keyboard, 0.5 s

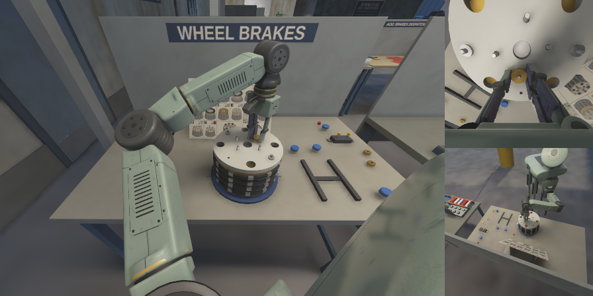R 123 327 459, 0 100 0, -70 0 72, 27. Base. Head -34 40. Camera 506, 0 64 77, 100 0 0

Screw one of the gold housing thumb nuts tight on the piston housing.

> a1 w1 q41 z15
